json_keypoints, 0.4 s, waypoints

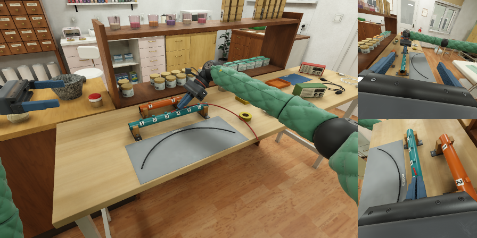R 818 230 930, -52 53 -67, 71 71 0, 2. L 489 498 1111, 61 -79 -7, -79 -61 -5, 110. Camera 146 31 1339, 79 24 -56, 29 -96 0
{"right": {"points": [881.2, 166.1, 1009.8, 810.4, 222.0, 929.8, 826.0, 237.5, 929.9]}, "left": {"points": [416.1, 592.6, 1119.0, 438.0, 458.4, 1107.7, 540.9, 537.7, 1113.6]}}

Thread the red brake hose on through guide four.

{"right": {"points": [881.5, 165.7, 1009.3, 802.4, 214.2, 930.0, 834.3, 245.6, 930.0]}, "left": {"points": [416.3, 592.7, 1119.2, 438.2, 458.5, 1107.8, 541.1, 537.8, 1113.9]}}
